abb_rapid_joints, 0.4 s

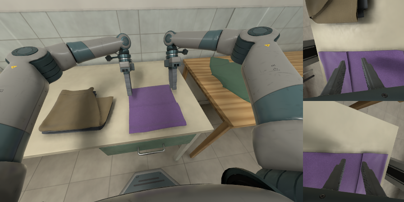R joints 102 28 -108 75 124 -103 -47, 592 -209 894, -51 -2 -86, -86 -3 51, 42. L joints 95 15 -96 72 122 -103 -29, 578 54 894, -51 -2 -86, 86 3 -51, 42. Torso joints 580. Base. Head -8 48. Camera 135 -12 1303, 66 -9 -75, -14 -99 0
T_ROB_R: MoveAbsJ [102.1,28.2,-108.3,75.1,124.0,-103.2,-46.9], vmax, fine, tool0;
T_ROB_R: g_MoveTo 42.0;
T_ROB_L: MoveAbsJ [95.3,15.2,-95.6,72.1,122.3,-103.2,-29.3], vmax, fine, tool0;
T_ROB_L: g_MoveTo 42.2;
Set_torso [579.9];
Set_base [0.0,0.0,0.0];
Set_head [-8.0,48.0];

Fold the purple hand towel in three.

T_ROB_R: MoveAbsJ [104.9,29.9,-108.5,79.7,116.3,-93.4,-45.6], vmax, fine, tool0;
T_ROB_L: MoveAbsJ [98.1,16.4,-96.2,76.1,112.9,-95.9,-28.7], vmax, fine, tool0;
Set_base [-0.1,0.0,0.0];
